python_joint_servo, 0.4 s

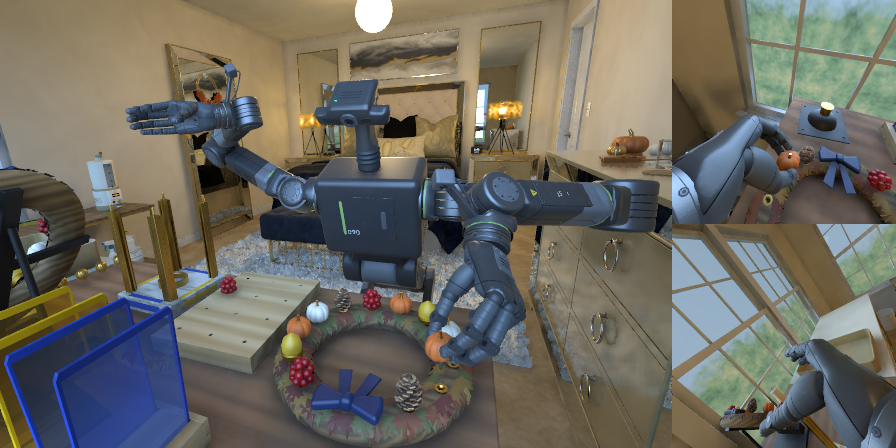R joints 41 114 31 136 60 -92 151, 431 -381 397, 98 2 -18, 5 -99 15, 96, tips 15 -12 123, 21 106 124, 4 106 125, -13 107 122, -28 104 102. L joints 120 65 -90 118 58 -64 111, 615 234 101, 38 -51 -77, -80 -60 0, 26, tips 14 -24 125, 24 -65 125, 6 -65 126, -10 -43 56, -22 -42 51. Torso joints 95. Base. Camera 992 247 357, -89 -36 -27, -36 93 -4
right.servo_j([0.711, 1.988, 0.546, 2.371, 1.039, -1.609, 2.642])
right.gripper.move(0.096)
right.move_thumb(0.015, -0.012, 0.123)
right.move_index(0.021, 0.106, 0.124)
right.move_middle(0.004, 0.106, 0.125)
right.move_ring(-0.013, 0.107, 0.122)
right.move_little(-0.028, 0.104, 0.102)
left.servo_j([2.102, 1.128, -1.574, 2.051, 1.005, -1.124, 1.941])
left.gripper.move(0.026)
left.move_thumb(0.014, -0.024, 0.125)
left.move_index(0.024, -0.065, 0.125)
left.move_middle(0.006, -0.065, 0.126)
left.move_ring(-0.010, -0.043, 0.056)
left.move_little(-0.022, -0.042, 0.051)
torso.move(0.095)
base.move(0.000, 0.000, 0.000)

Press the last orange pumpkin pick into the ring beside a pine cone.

left.servo_j([2.072, 1.137, -1.582, 2.057, 0.971, -1.102, 1.954])
left.gripper.move(0.010)
left.move_thumb(0.014, -0.032, 0.123)
left.move_index(0.023, -0.063, 0.124)
left.move_middle(0.006, -0.059, 0.124)
left.move_little(-0.022, -0.041, 0.051)
